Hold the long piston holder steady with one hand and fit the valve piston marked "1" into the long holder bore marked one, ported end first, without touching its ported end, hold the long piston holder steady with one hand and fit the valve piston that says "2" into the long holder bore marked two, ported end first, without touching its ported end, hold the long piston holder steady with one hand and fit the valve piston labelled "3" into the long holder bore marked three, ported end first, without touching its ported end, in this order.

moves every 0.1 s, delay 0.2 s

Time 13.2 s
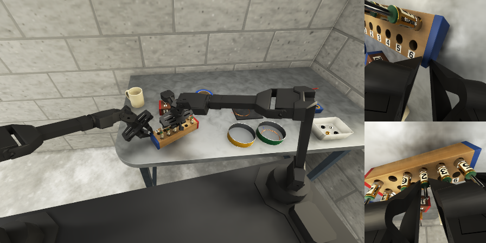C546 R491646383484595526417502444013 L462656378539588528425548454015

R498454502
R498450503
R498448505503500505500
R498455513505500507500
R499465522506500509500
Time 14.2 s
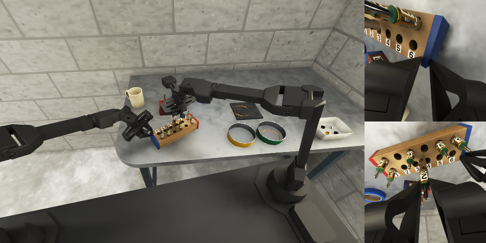C546 R492633391478593531417499444013 L462656378539588528425548454015

R518486518504500506500
R511486512
hold
hold
hold
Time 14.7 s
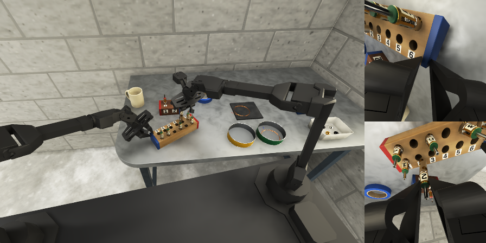C546 R500634399475591533417497444013 L462656378539588528425548454015

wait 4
R502493500501500501500
R504502500499500499500
R505505500
R505504500
R505497500
R503488500501501501500
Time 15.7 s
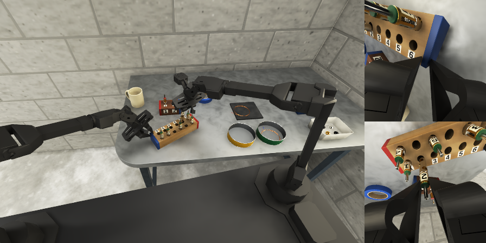C546 R501636398476592532417497444013 L462656378539588528425548454015

R504487499 L497512495
R505488499
R503493500500500500500
R503500500500500499500
R502503501499500498500
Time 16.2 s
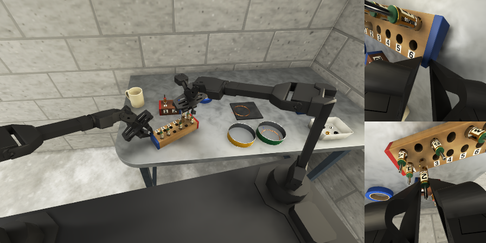C546 R501636398477592531417498445013 L462656378539588528425548454015

R502504501
hold
R502501502
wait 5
R497500504498500497500
R494499506495500494500
R492504507494500493500
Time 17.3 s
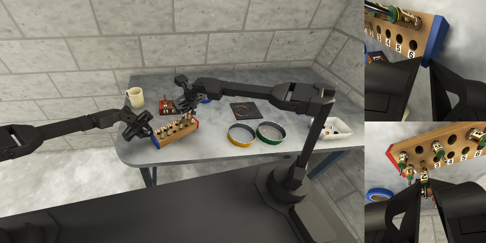C546 R502637397478593530417498445013 L462656378539588528425548454015

R494509506495500494500
R497514505497500497500
R499519503499500498500
R500519502499500499500
R501517501
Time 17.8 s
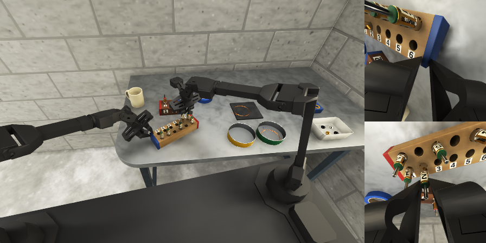C546 R500642399486596523417502444013 L462656378539588528425548454015

R501511501
hold
hold
hold
R502505500499501499511
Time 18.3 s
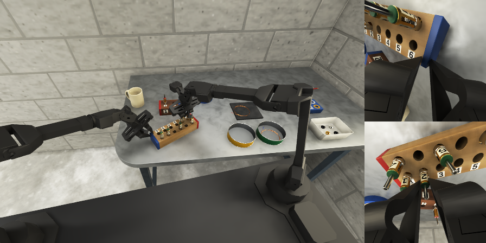C546 R500646399486596523417502444013 L462656378539588528425548454015

hold
R502504500
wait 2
R499488502502500502500
R497474504503500505500
R497460504504500506500
R498447502
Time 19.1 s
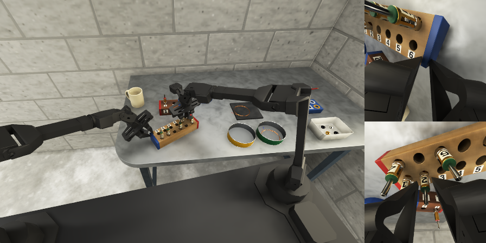C546 R500648399488597522417502444024 L462656378539588528425548454015

R496439497505500506500
R492441489507500507500
R485452477509500508500
R475466465511499509500
R470478456512499509500
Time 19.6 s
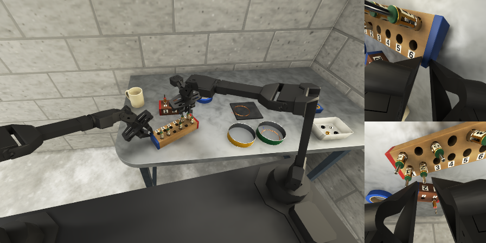C546 R499636397485595526416501445024 L462656378539588528425548454015

R468487454512499510500
R470488458512499509500
R475486467511499509500
R482496479508499506500
R489512491505499503500
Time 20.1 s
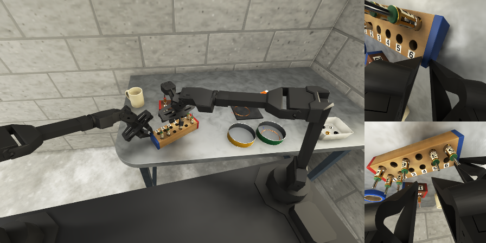C546 R487635380477589538416501446024 L462656378539588528425548454015

R493524501
R496532506501500500500
R497529506
R498521506
R499512505
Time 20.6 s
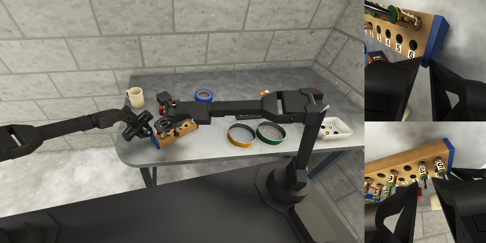C546 R484644378475588541416502445024 L462656378539588528425548454015

R499505504
hold
hold
hold
hold
